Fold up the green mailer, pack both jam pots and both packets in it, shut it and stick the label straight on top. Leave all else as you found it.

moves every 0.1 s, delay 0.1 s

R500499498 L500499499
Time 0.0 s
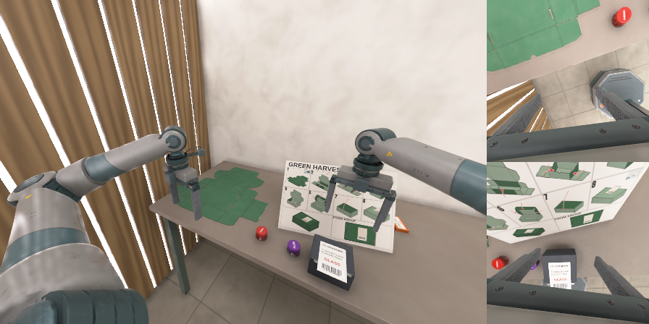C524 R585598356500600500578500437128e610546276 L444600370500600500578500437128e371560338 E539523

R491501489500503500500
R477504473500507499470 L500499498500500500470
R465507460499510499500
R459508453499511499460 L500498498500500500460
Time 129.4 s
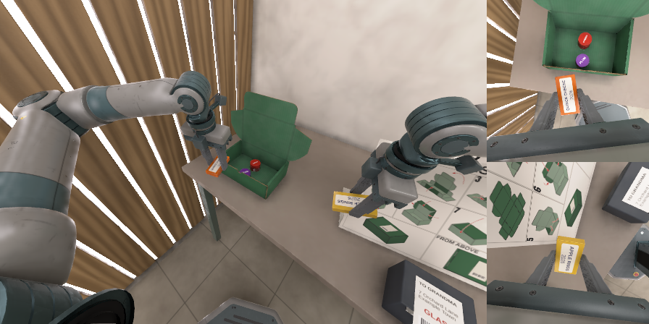C543 R572597315504598517461517410057e646521267 L474597353508598519592500460045e385545339 E513542

hold
R499499499500500500497 L499499499500500500497
R499499499500500500497 L499499499500500500497
R500499499501500500497 L500499499500500500497
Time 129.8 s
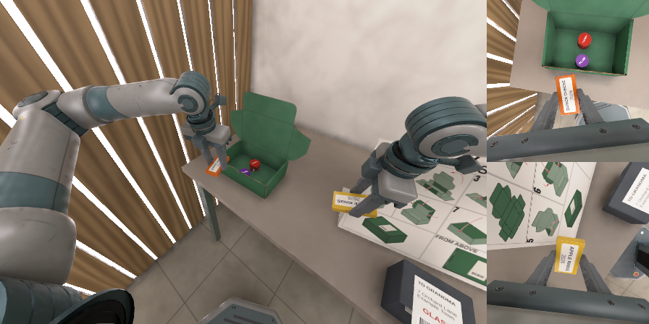C543 R572597315504599517461517410057e646521267 L474597353508598519592500460045e385545339 E513542

R500499499501500500497 L500499499500500500497
R500499499500500500497
R499499499500500500497
L500499499500500500497
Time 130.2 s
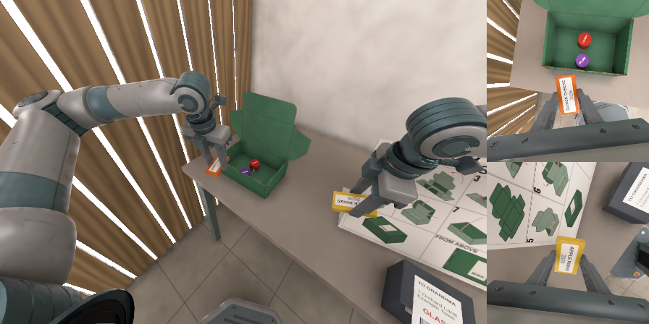C542 R572597315504598517460517410057e646522267 L474597353508598519592500460045e385545339 E513542

L500499499500500500497
R500499499500500500497 L500499499500500500497
R500499499500500500497 L500499499500500500497
R500499499500500500497 L500499499500500500497
R500499499500500500497 L500499499500500500497
R500499499500500500497 L499499499500500500497
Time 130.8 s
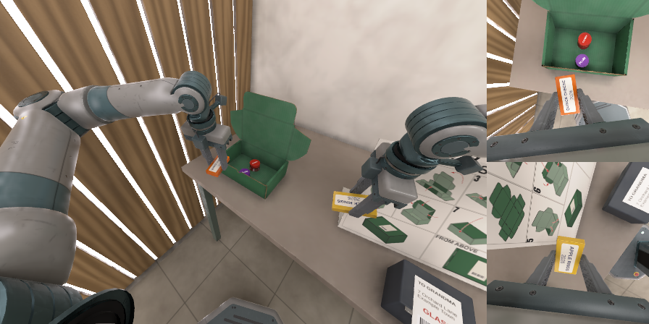C542 R572597315504598517461517410057e646522267 L474597354508598519592500460045e385545340 E513542

R500499499500500500497 L499499499500500500497
R499499499500500500497 L499499499500500500497
R499499499500500500497
R499499499500500500497 L500498499500500500497
L500498499500500500497
R500499499500500500497 L500498499501500500497
R500499499500500500497 L500499499501500500497
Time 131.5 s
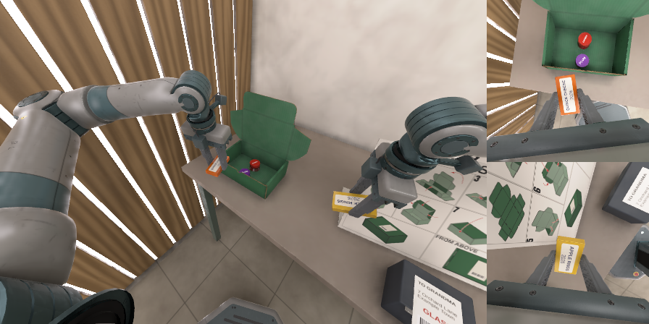C542 R572597315504599517461517410057e646522267 L474597354508598519592500460045e385544340 E513542

R500499499500500500497 L500499499500500500497
R499499499500500500497 L503499505499501500497
R499499499500500500497 L509500517499504500500
R500499499500500500497 L519502534498508501500
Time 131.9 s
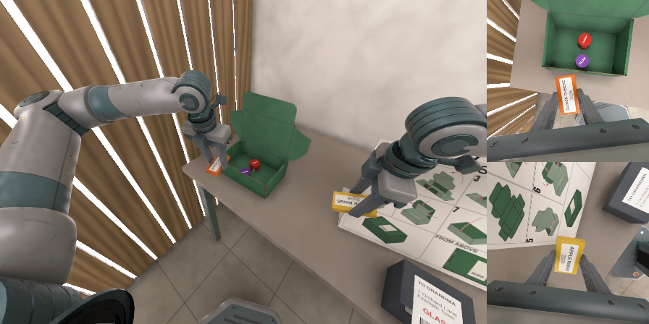C542 R572597315504599517460517410057e646522267 L475597356508598518591500459045e386545340 E513542

L529504551498512501500
R500499499500500500497 L535510562497515502500
R500499499500500500497 L536519565498517502500
L530536556498514501500e539520516
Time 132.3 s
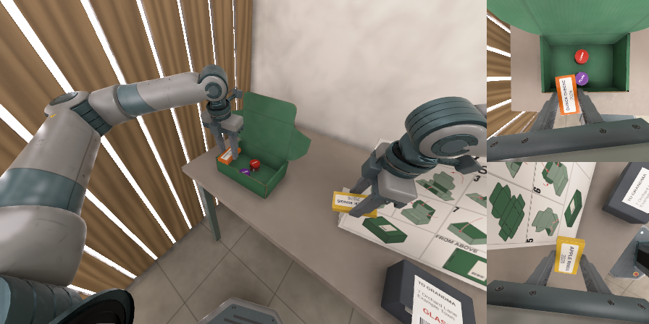C543 R572598315504599517460517410057e645522267 L486601375508599512583500444045e399548347 E513542

L520555538e527529510
R499499499500500500497 L510564520501503500500e515533505
R499499499500500500497 L504559508e506532501
R499498499500500500497 L501544502e501525499
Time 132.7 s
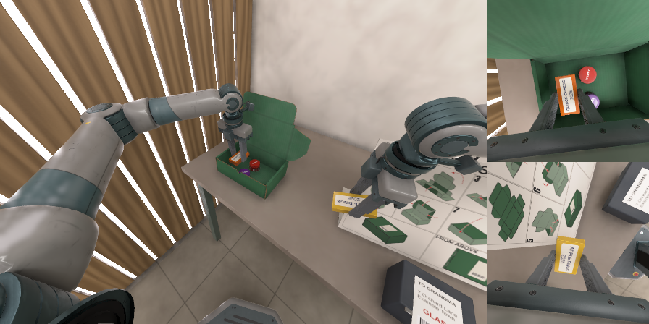C543 R572597315504599516461517410057e645521267 L491620385508599510579500439045e406558349 E513542

R499498499501500500497 L500530500e501518499
R499500499501500500497 L499518499e502510500
R500500499500500500497 L499508499500500500497
R500499499500500500497 L499501499500500500510
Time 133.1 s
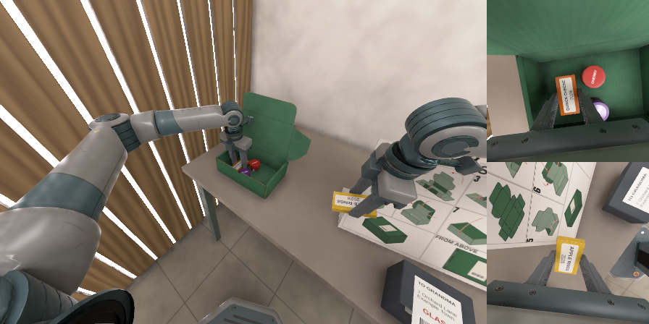C543 R572598315504598517461517410057e646522267 L491629386508599511579500438045e406562349 E513542

hold
R499499499500500500497
R499499499500500500497
R499499499500500500497
R499499499500500500497
R499499499500500500497
R499499499500500500497
R500499499500500500497
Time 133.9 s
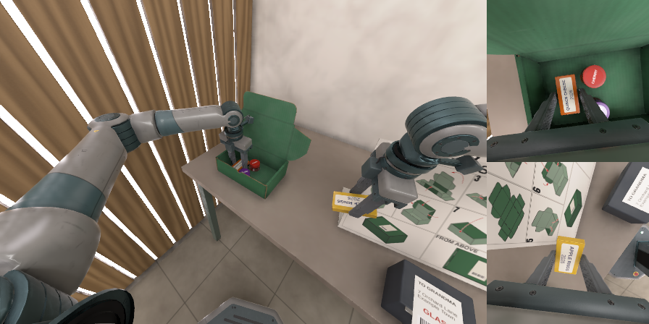C543 R572597315504599517460517410057e646522267 L491629386508599511579500438055e406562349 E513542

R500499499500500500497
R500499499500500500497
R499499499500500500497
R499499499500500500497
R499499499500500500497
R500498499501500500497
R500498499501500500497
R499499499500500500497
R499499499500500500497
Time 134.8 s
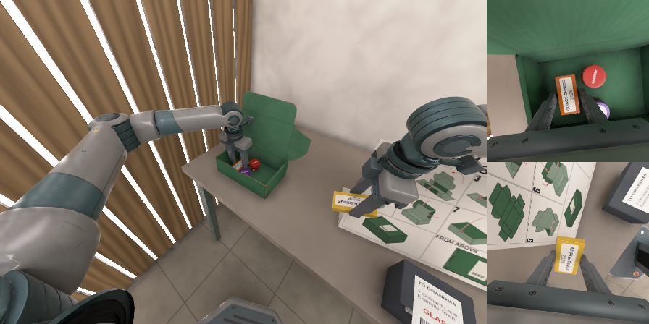C543 R572597315503598517460517410057e646522267 L491629386508599511579500438055e406562349 E513542

L499498499
L499488499
R500499499500500500497 L499473499
R500499499500500500497 L499454500
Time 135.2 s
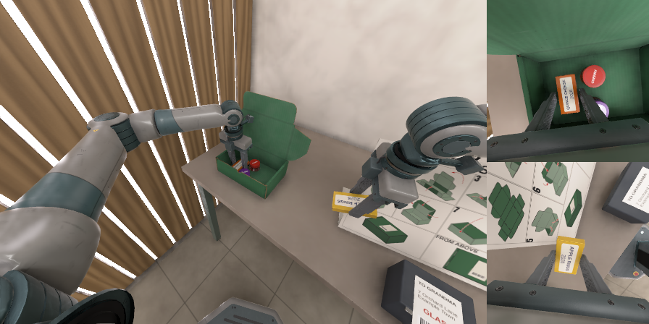C543 R572597315503599517460517410057e646522267 L491625386508599511579500438055e406560349 E513542

R498499501500501500497 L499439501500501500500
R489500508502509501497 L496431506500507500500
R477501517504518503500 L494432511500515500497e503464500
R463502528506530505500 L490440517500529500500
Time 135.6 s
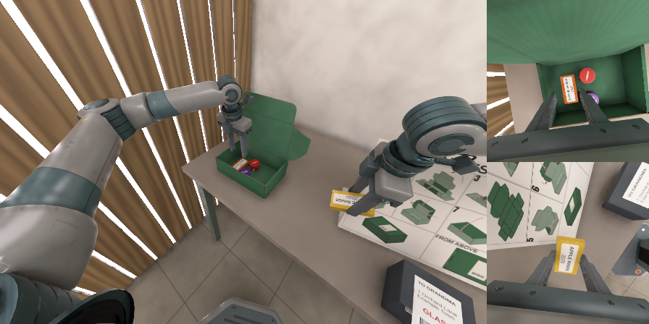C542 R569598317504598518452518414057e643521271 L490603388509599510574500433052e406549349 E513542

R452502537508539506500e456487555 L488448521500541500500
R446502543509545507500e447486560 L486455524500549500500
R444503544510547508500e441488559 L485460526500552500500
R446503544510547508500e440493554 L484462527501552500497
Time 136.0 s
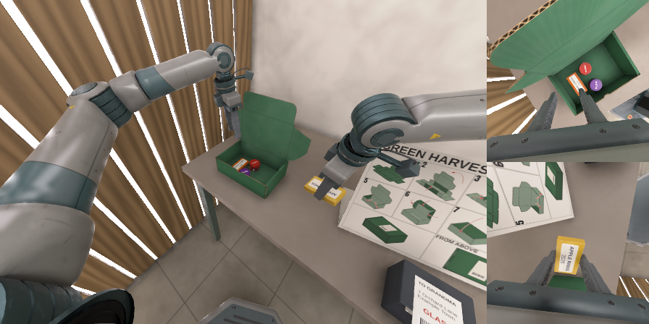C543 R552599331508597524415519450057e626516290 L486587396513599503529499404052e408541349 E513542

R449501545510546508500e439497549 L484462526501551500500
R452500546510545508500e438499543 L484462526501550500496
R454500546510543508500 L485463525501549500500
R457500545510542507500 L485465525501548500500
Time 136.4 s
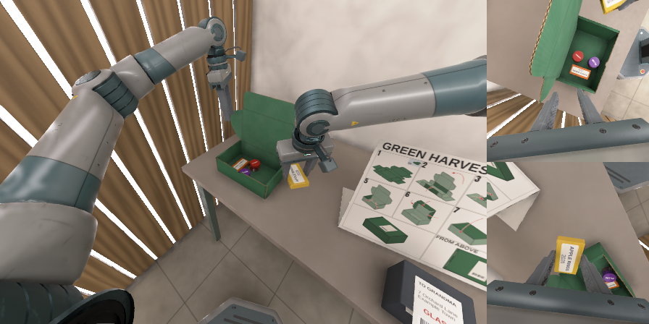C543 R535600348514595529401513504057e604515306 L480574405514599495469499405045e416534350 E513542

R459505545510543507500 L488472519501538500500
R460514545510546508500 L493483510501523501500
R466532539509539507500 L497493503
R476551527506524504500e460536523
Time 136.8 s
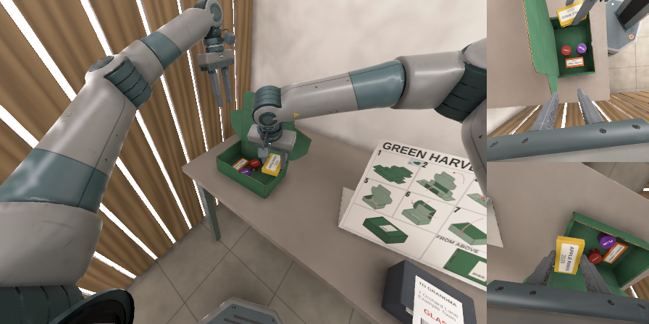C543 R520605363522593529416503554057e583520317 L477567411511599491438500421045e425529350 E513542

R488560514e476538517
R496555505
R501541501
R501527499
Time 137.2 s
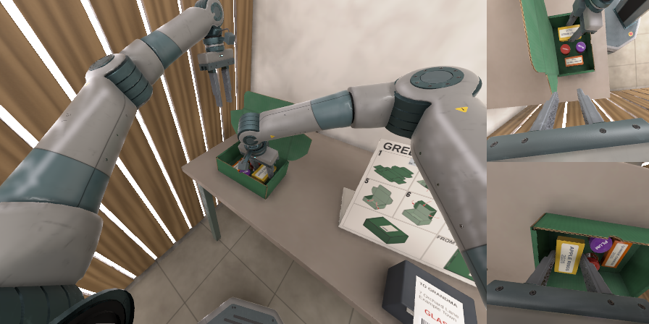C543 R517624367523593530421500561057e577531322 L477567411511599491438500421045e425529350 E513542

R501516499
R501507498500500500497
R501502499500500500511
hold
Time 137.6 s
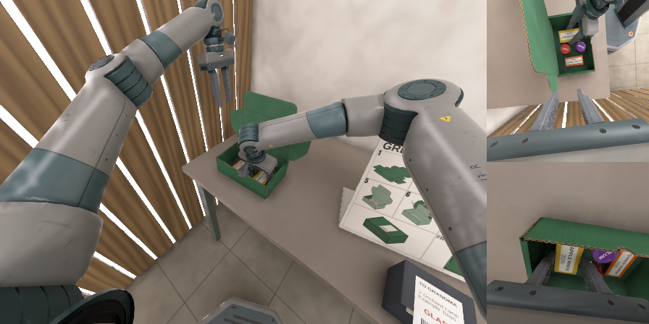C543 R517628367523593530421500561068e577534322 L477567411511599491438500421045e425529350 E513542

R501499499
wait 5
R502499499
L502499498
hold
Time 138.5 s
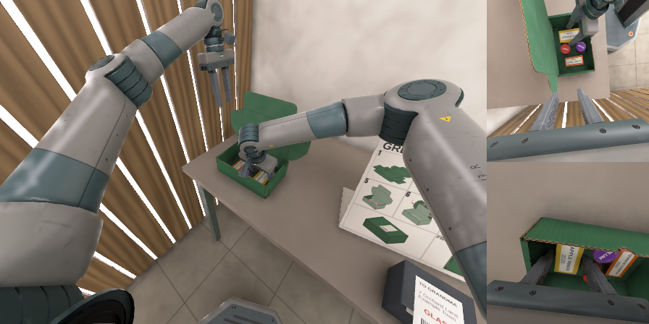C543 R517628367523593530421500561068e577534322 L477567411511599491438500421045e425529350 E513542

hold
hold
R501485499 L502499499
R501469499 L503499500e508495500
R502447498 L504499502e510493499
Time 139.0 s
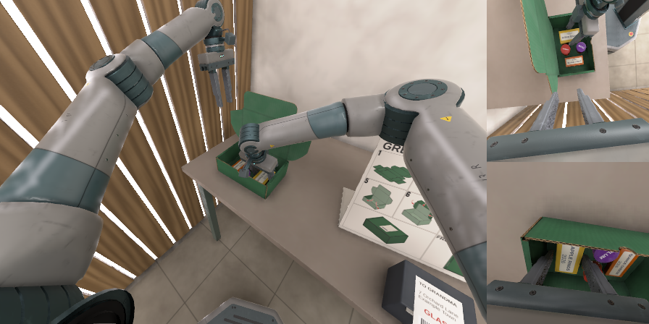C543 R517626367523593530421500561068e578532322 L478567411511599491438500421045e426529350 E513542

R503433497500499500500 L504498503e512493499
R509427496498490500500 L505499503e513496500
R515430495496479500497 L505499504
R523440494493465499500 L506500505
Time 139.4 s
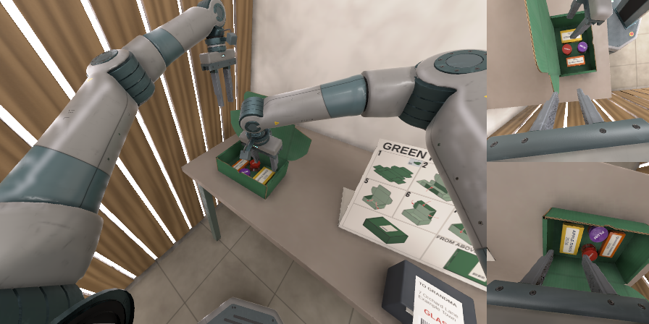C543 R519604367521593530417501556067e584518316 L479567413511599491438500421045e429527350 E513542

R526450492492454499496 L507500505
R529457491491448499500 L507501505
R531461489491446499500 L505500505
R531462489491446499495e546514480 L505500504
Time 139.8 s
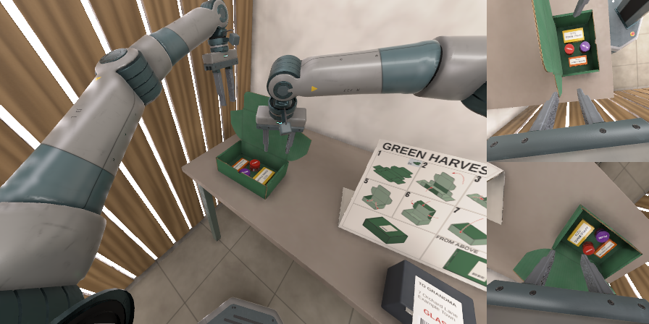C543 R528586364506596528400505505061e602514307 L481568415511599491438500421045e433526350 E513542

R531464489491447498500e539526487 L504500503
R532466491491448498494e528525492 L504500503
R535470497491451498500 L504500504
R536475504492458499495 L504500503
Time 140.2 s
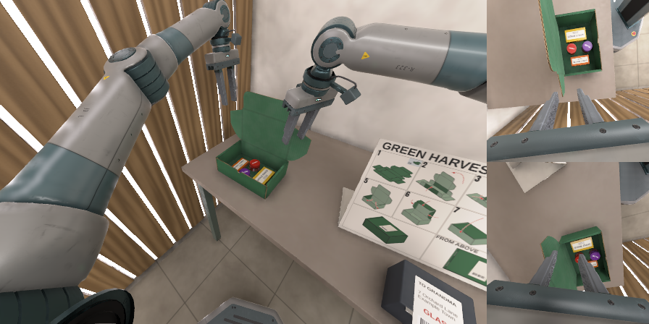C543 R539573361492598517417503444050e614521302 L482568417511599491438500421045e438526350 E513542

R533483511495473499500 L503500502
R526491515 L502500501
R515497511
R506499505 L500499499
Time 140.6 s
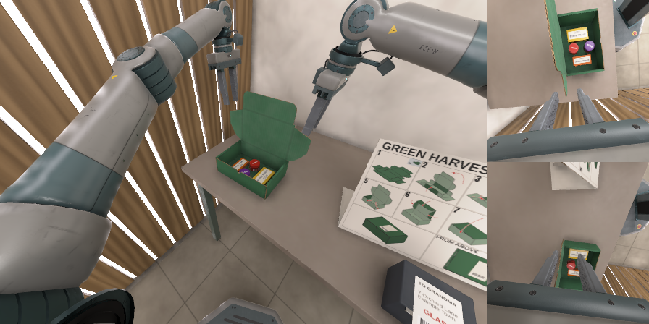C543 R550568365489599508438500421045e616522302 L483568418511599491438500421045e441526350 E513542

hold
hold
hold
hold
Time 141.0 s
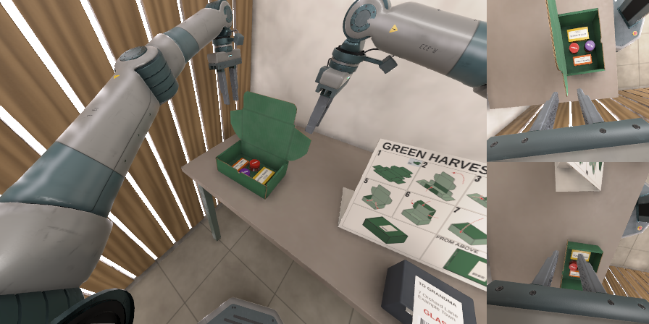C543 R551568366489599508438500421045e616522302 L484568419511599491438500421045e442525350 E513542

hold
R499499499 L498500497
R498499499
hold
hold
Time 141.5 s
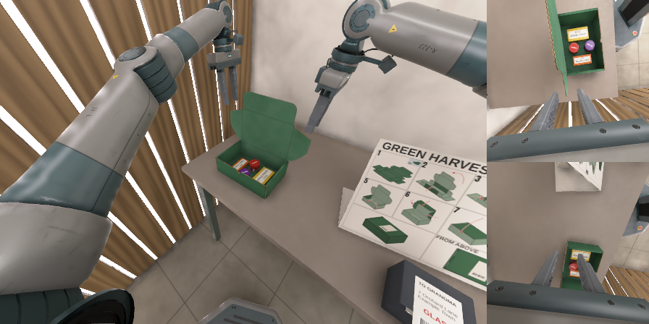C543 R550568366489599509438500421045e616522302 L483568419511599491438500421045e441526350 E513542

hold
R499511500 L501512496
R497523501 L502524495
R496533502 L503533495
R496534502 L503533496
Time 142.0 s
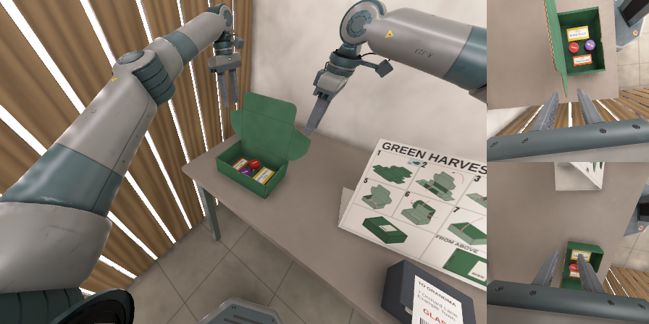C543 R550573367489599509438500421045e616526303 L484573418510599491438500421045e437530351 E513542

R497530502 L503529496
R497524500 L503523495
R498516500 L502516496
R499510499 L501510497
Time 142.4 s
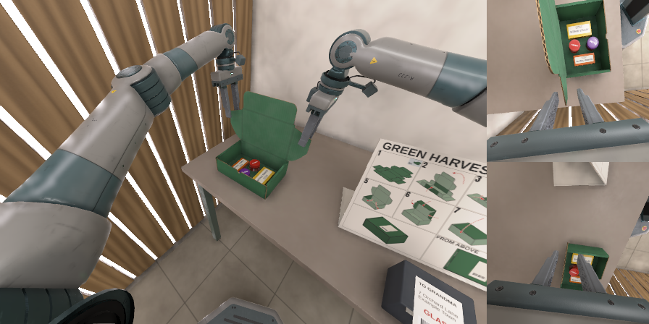C543 R548583367489599508438500421045e617531304 L485583417510599491438500421045e433536352 E513542

R499505499 L501505497
hold
L500500498
R500499499500500500460 L499499498500500499460
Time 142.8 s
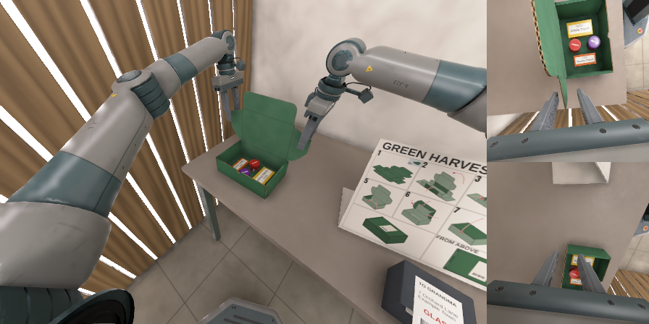C543 R548586367489599508438500421045e617532304 L485586417511599491438500421045e433537352 E513542

R500499499500500500460 L499499499500500500460
R500499499500500500460 L500499498500500500460
L500499498500500500485e506497500
hold
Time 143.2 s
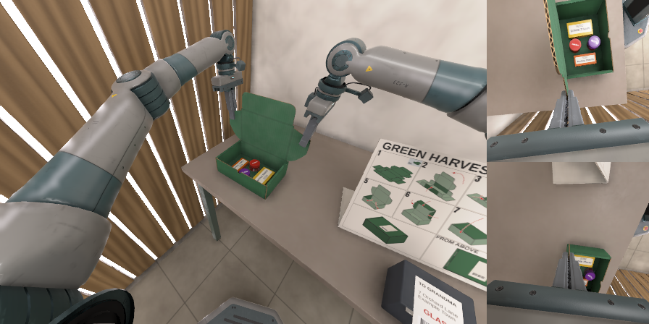C543 R548586368489599508438500421002e617532304 L485586417511599491438500421002e432537352 E513542

hold
L500499498
hold
hold
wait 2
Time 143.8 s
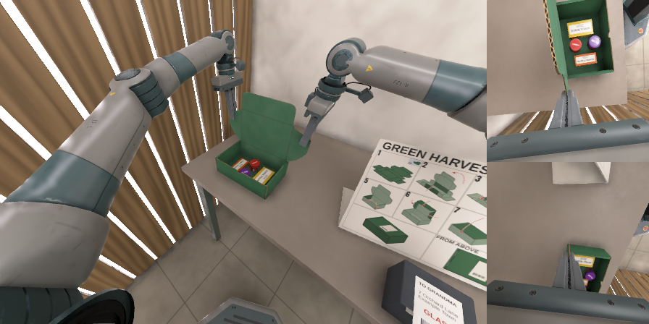C543 R548585368489599508438500421002e617532304 L485585417511599492438500421002e432536352 E513542

R498500497500508500500 L498500495500493500500
R495501494500515500500 L496501493500485500500
R493501493501521500500 L495501490500479500500
R493501493500522500500 L496501490500478500500
R493501494500523501500e496493501 L497501490499477500500
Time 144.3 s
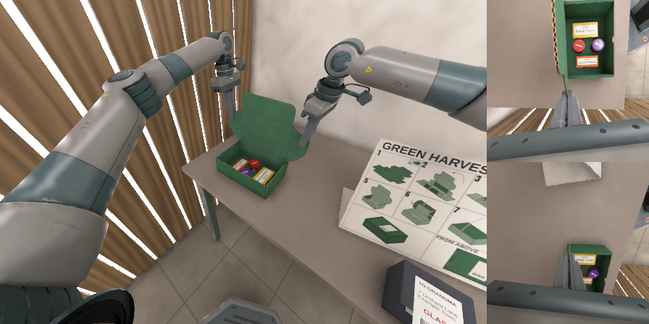C543 R547586366491599511425501433002e617531304 L484586415513599494453501412002e425537352 E513542

R493501495500523501500e495493502 L498501490499477501500
R492501495500523501500 L498501490499477501500
R492501496500523501500 L499501489499478501500
R491501496500523501500 L499501489499478501500
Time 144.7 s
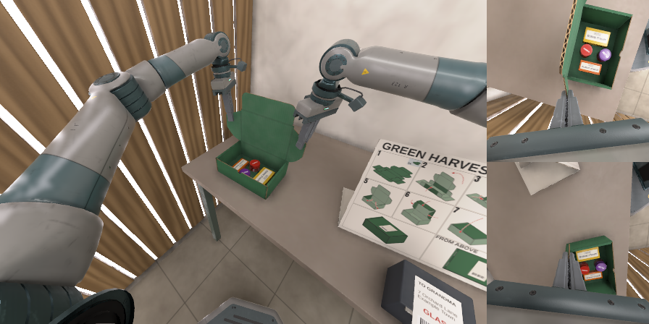C543 R544586364494599513410500456002e615528304 L483586413514599498479501402002e418538351 E513542

R491501497500523500500 L500501489499477501500
R491501497500523500500 L501501489499477501500e491499497
R491501498500523500500 L501501489499477501500
R491501499500523501500 L502501489499478501500
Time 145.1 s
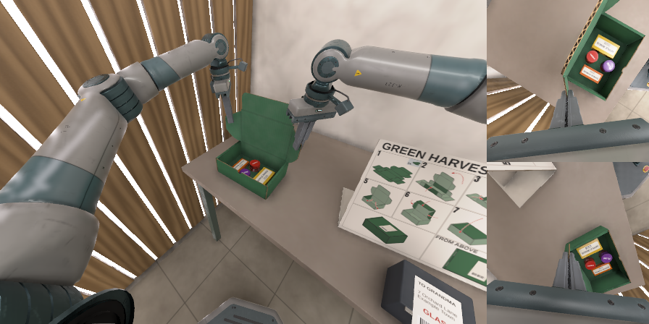C543 R541586363498599514402501483002e612525306 L483586409515599502507501400002e413538350 E513542

R491501500500523501500 L502501489499478501500
R491501500500523501500 L503501489499478501500
R491501501500523500500 L504501489499478500500
R491501500501523499500 L503502488500478499500
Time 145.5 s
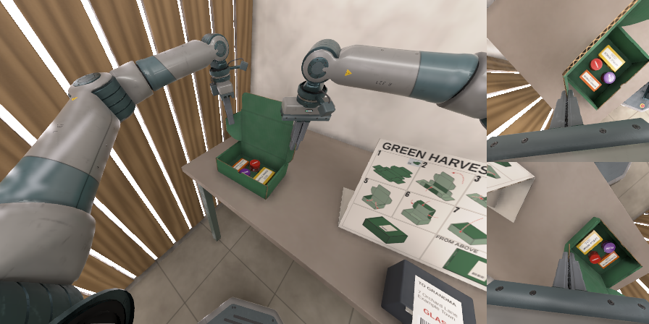C543 R538586363502599514401500510002e608523308 L483586406514599506534501406002e410538349 E513542

R490502499503522498500 L503503487502478498500e489501497
R489503499504522498500 L503503487502478497500e487501496
R489503499505523498500 L503504487503478496500e487501496
R489503499506523498500 L503504486503478495500
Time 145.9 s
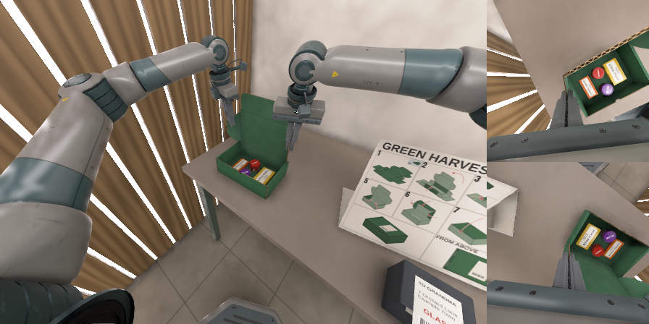C543 R534586363508598517407501537002e602520310 L484586403515598513558502419002e404538347 E513542

R489504499507523497500e478491507 L503505486504478494500
R489504499507522497500e477491507 L503505486504478494500
R489505499508521497500 L503506487504479493500
R490506496509515496500 L500507488505486492500
